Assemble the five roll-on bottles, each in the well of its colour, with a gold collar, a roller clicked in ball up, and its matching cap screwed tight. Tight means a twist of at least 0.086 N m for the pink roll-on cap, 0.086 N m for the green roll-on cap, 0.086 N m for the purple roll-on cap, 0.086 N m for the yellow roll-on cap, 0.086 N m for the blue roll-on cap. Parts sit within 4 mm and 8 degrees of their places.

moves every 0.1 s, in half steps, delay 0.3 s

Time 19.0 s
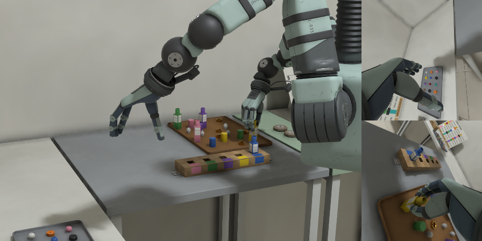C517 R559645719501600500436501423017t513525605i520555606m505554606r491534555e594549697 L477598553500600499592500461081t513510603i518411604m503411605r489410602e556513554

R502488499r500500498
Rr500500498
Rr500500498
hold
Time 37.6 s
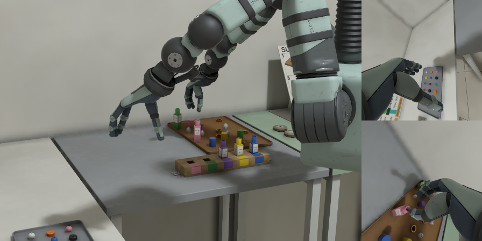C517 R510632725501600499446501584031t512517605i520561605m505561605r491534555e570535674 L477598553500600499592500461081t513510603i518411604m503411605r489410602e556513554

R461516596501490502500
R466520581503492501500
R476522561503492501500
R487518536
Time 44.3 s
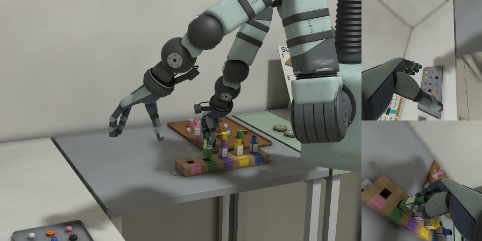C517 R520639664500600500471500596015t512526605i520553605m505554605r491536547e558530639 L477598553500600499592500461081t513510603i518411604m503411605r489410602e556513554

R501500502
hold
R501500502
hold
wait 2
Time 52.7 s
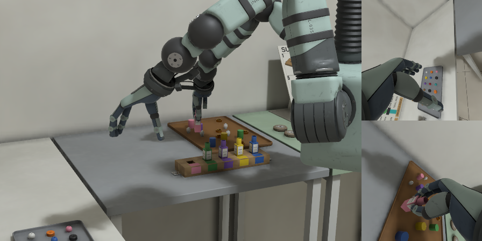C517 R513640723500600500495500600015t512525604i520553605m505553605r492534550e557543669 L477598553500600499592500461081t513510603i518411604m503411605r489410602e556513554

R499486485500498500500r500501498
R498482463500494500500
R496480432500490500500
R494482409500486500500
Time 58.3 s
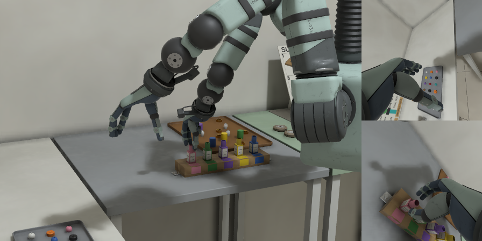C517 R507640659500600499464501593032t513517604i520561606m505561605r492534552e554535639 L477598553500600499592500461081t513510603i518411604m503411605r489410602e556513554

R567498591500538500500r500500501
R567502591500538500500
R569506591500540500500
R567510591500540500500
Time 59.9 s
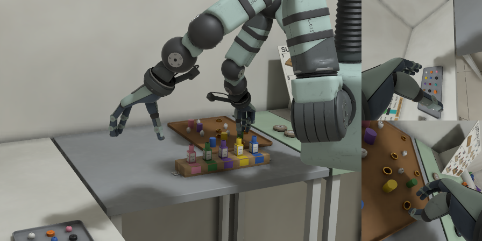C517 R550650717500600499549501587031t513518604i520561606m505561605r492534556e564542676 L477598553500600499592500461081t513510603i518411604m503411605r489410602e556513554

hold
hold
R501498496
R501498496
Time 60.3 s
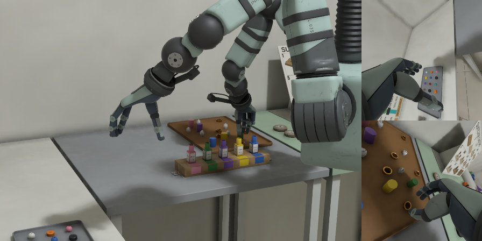C517 R550650717499600499549501587031t513518604i520561606m505561605r492534556e564543676 L477598553500600499592500461081t513510603i518411604m503411605r489410602e556513554

hold
hold
R499510498
R499522498500498500500
R499532498
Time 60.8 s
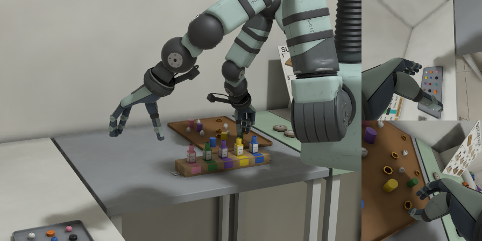C517 R550650716500600499549501587031t513518604i520561606m505561605r492534556e564542676 L477598553500600499592500461081t513510603i518411604m503411605r489410602e556513554

R501536497500498500500
R501530497
R502518499t500502500i500497500m500498500
R502506499500502500500t500505500i500494500m500495500
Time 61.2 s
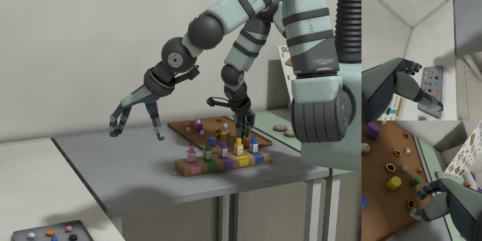C517 R549654716500600499548501588031t513518604i520561606m505561605r492534556e562546677 L477598553500600499592500461081t513510603i518411604m503411605r489410602e556513554

R501504497m500495500
R499504498500502500500t500505500i500494500m500495500
Rt500504500i500493500m500495500
Rt500504500i500493499m500495500
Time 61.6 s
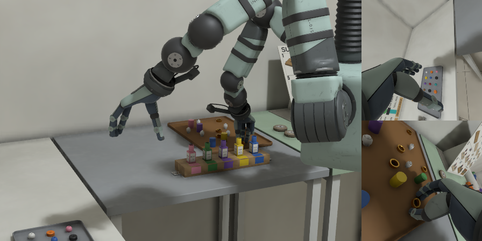C517 R550658716500600500548500588028t513519605i520560606m505559605r492534556e560549678 L477598553500600499592500461081t513510603i518411604m503411605r489410602e556513554

R501504497498500501500t500504500i500493499m500495500
R501502497t500500499i499492499m500499500
R503500497t501503499i499498499m500498499
R501492497t501508498i499497499m500497498r500500499
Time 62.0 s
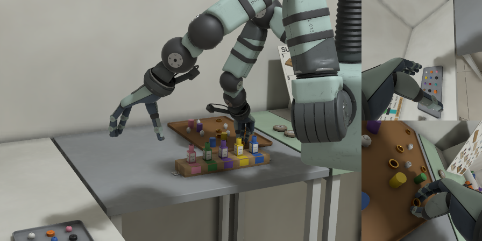C517 R549658717500600500549500587018t513523605i521554606m505553605r492534556e560549678 L477598553500600499592500461081t513510603i518411604m503411605r489410602e556513554

R501484497t502513497i499497498m500495498r500500497
R501470497m500496499
R503464497t501510498
R501470497i499495499m499495498r500500498
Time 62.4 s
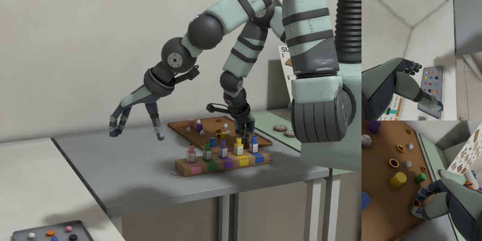C517 R549658716500600499549501587016t512523604i520551605m505552605r492534556e560549678 L477598553500600499592500461081t513510603i518411604m503411605r489410602e556513554

R502480499r500500498
R502490499
Rt500509497r500500498
hold
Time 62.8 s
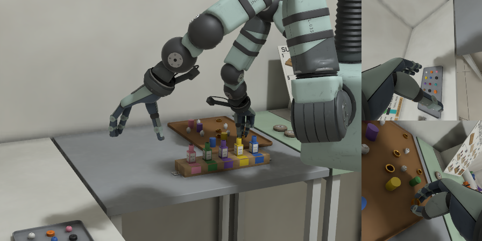C517 R549652716500600499549501587015t513525604i520552605m506552606r492534553e563544676 L477598553500600499592500461081t513510603i518411604m503411605r489410602e556513554

hold
R502486495r500501498
R502470489
R505454466e520466485
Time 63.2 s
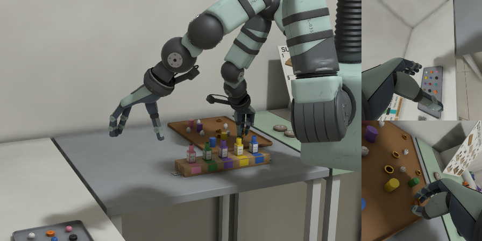C517 R549651716500600499549501587014t513525604i520552606m505552605r492534550e563543676 L477598553500600499592500461081t513510603i518411604m503411605r489410602e556513554

R510444442500502500500
R515448419r500501499
R517458406500502500500t500510497i499495498
R516472397500502500500t501511497r500501499
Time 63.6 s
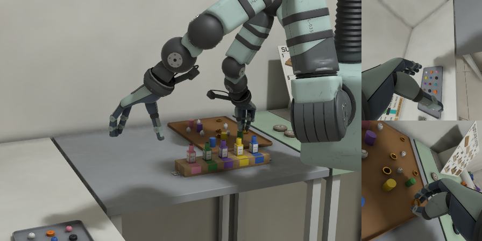C517 R550646713500600499549501587014t512525604i520552606m505552605r492535548e566539674 L477598553500600499592500461081t513510603i518411604m503411605r489410602e556513554

R515482402500504500500
R513492415
R512498430
R508504455
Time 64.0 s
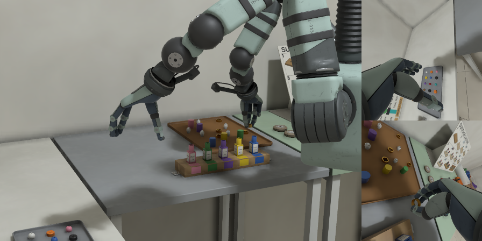C517 R552637695499600500550500587014t512525604i520551605m505552605r492536547e569530665 L477598553500600499592500461081t513510603i518411604m503411605r489410602e556513554

R506508475
R503508490
hold
R502500499
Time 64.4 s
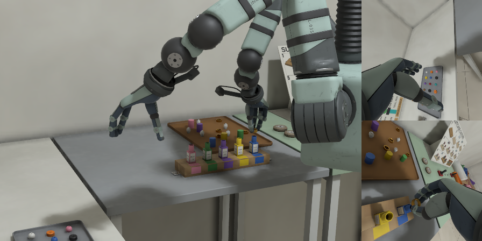C517 R555636680499600500551500586014t512525604i520551605m505552605r492536547e567528657 L477598553500600499592500461081t513510603i518411604m503411605r489410602e556513554

hold
R502498499500502500500
R502502499
R503508501
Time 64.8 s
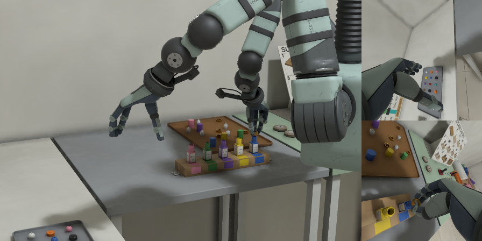C517 R555637679500600500551501586014t512525604i520551605m505552605r492536547e566528657 L477598553500600499592500461081t513510603i518411604m503411605r489410602e556513554

R503512501
R502512499
R502514499
R502514499
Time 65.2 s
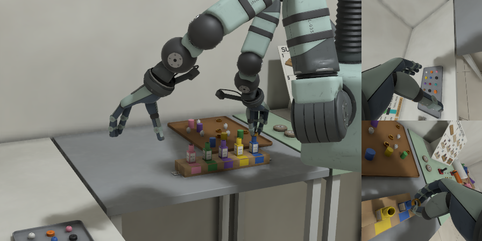C517 R555638679500600500552500585014t512525604i520551605m505552605r492536547e566528658 L477598553500600499592500461081t513510603i518411604m503411605r489410602e556513554

R502514499
R502512499
R502510499
R502506499
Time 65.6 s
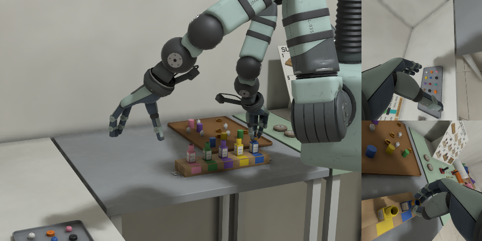C517 R555641679500600500552500585014t512525604i520551605m505552605r492536547e563531658 L477598553500600499592500461081t513510603i518411604m503411605r489410602e556513554

R502504499
hold
hold
Rt500508498i499496499m500496498
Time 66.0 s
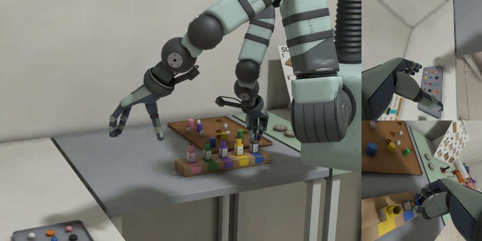C517 R555643679500600500552500585014t512525604i520551605m505552605r492536547e561532659 L477598553500600499592500461081t513510603i518411604m503411605r489410602e556513554

R502500499500502500500t500503500i500499500m500499500
Rt500499500i500501500m500501500
R502500499500502500500
Rt500499500i500501500m500501500
Ri500501500m500501500
Rt500497500i500503500m500503500
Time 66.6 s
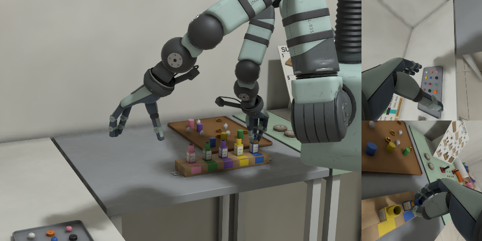C517 R555643679500600500553500585016t512524605i520552605m505553605r492536547e561533659 L477598553500600499592500461081t513510603i518411604m503411605r489410602e556513554

R502496499t500494500i500507500m500507500r500499502
R502486499r500499504
R502474499t501497500r500499504
R501468504500498500500r500499505
R502468512500496500500r500499504
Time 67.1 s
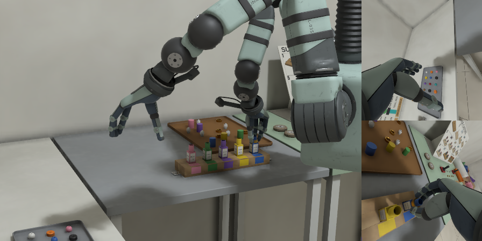C517 R555643679500600500553500585022t512521604i520555605m505556605r492536547e561533659 L477598553500600499592500461081t513510603i518411604m503411605r489410602e556513554

R502472537500488500500r500499504
R503478564500478500500
R502488586500470500500
R503494596500466500500
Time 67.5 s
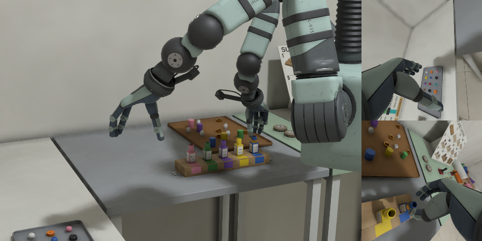C517 R555637680500600500552500585030t513518604i520560605m505560605r492534553e566528658 L477598553500600499592500461081t513510603i518411604m503411605r489410602e556513554

R503500601500464500500e545510563
R502504599500462500500e548516566
R503508601503462501500e550520565
R503512601503462501500
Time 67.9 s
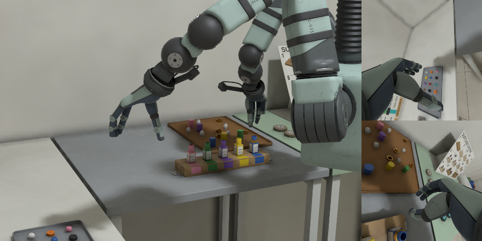C517 R555635697500600499534501594030t513518604i520560605m505561605r492534555e574527666 L477598553500600499592500461081t513510603i518411604m503411605r489410602e556513554

R502518599500464500500
R503522601500464500500
R501526597503464501500
R501532590503466501500
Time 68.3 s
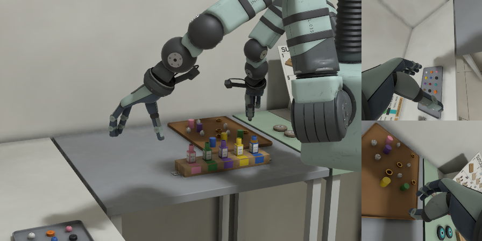C517 R555637718500600499508501600030t513518604i520560605m505561605r492534555e585530679 L477598553500600499592500461081t513510603i518411604m503411605r489410602e556513554

R502538569500474500500
R502538548500480500500
R500530525
R501522510503496501500
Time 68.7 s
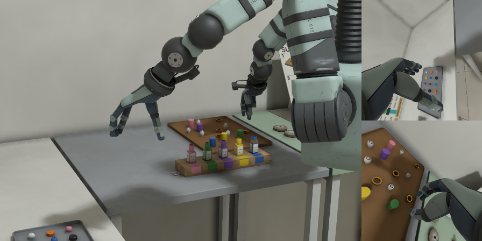C517 R555643739500600499482501598030t513518604i520560605m505561605r492534555e595538691 L477598553500600499592500461081t513510603i518411604m503411605r489410602e556513554

R500510500
R499500498500498500500
hold
R501498497500500500500
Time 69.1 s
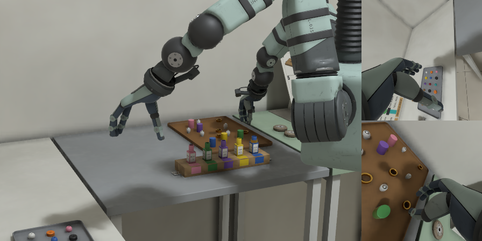C517 R556650746500600499473501596030t513518604i520560605m505561605r492534555e595545696 L477598553500600499592500461081t513510603i518411604m503411605r489410602e556513554

R501500497
R501510496
R500520494500498500500
R499530496
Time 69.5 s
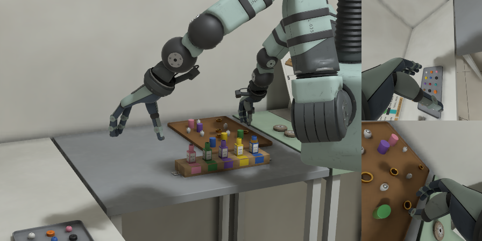C517 R556650746500600499473501596030t513518604i520560605m505561605r492534555e595545696 L477598553500600499592500461081t513510603i518411604m503411605r489410602e556513554

R499534498500498500500
R501528497
R501516497t500502500i499498500m501498500
R501506496t500505500i499495500m501495500
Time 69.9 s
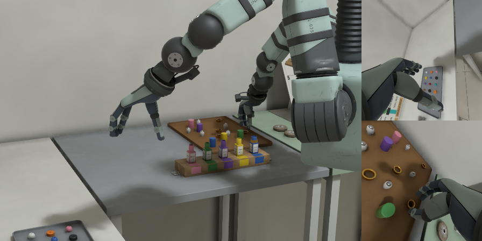C517 R555654746500600499472501596030t513518604i520560605m505561605r492534555e594548697 L477598553500600499592500461081t513510603i518411604m503411605r489410602e556513554

R501502496500502500500
R501502497500504500500t500505500i500495500m500495500
R502502499500502500500t500505500i500494500m500495500
Rt500505500i500494500m500495500
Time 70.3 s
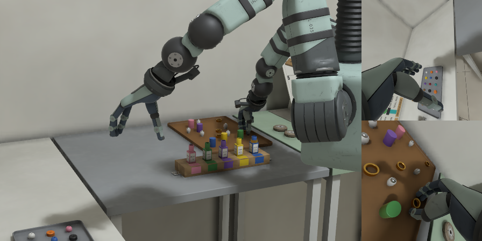C517 R555658746500600499472501596028t513519605i520559605m505559605r492534555e593551698 L477598553500600499592500461081t513510603i518411604m503411605r489410602e556513554

Ri500494500m500495500
R503502497t500502500i500494500m500495500
R503498497t500505499i500498499m500499499
R503492497t501510497i499497498m499497498r500500499
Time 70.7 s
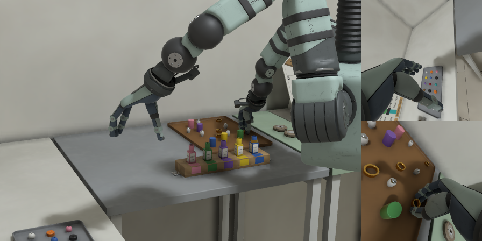C517 R555658746500600499473501596018t512522605i520553606m506553605r492534555e592551698 L477598553500600499592500461081t513510603i518411604m503411605r489410602e556513554

R503484497t501514496i499496498m499496498r500500497
R501470497t501514496i499495498m499495498
R501462497t501512497i499493498m500494498
R501468497r500500498
